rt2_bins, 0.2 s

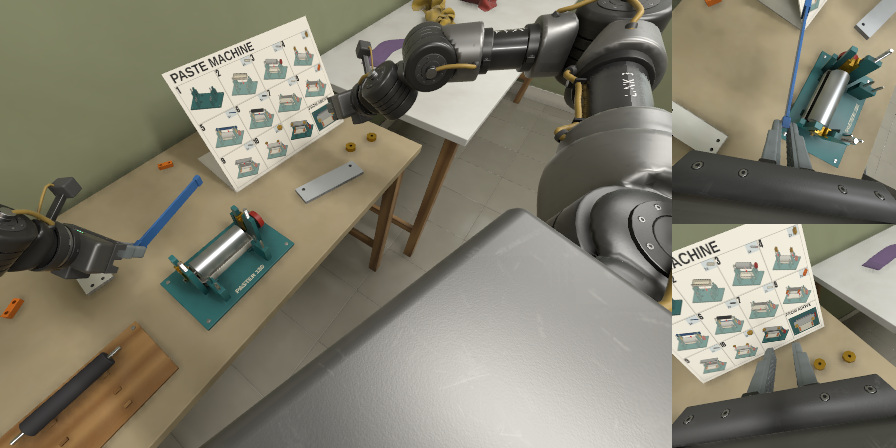R 614 -420 989, 82 -7 -57, -8 -100 0, 24. L 550 91 925, 27 -41 -87, -84 -54 0, 9. Base. Camera 109 -43 1394, 47 -34 -81, -59 -80 0

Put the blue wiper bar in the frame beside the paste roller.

0 128 128 128 128 128 128 200 120 123 129 127 127 103 255 128 128 128
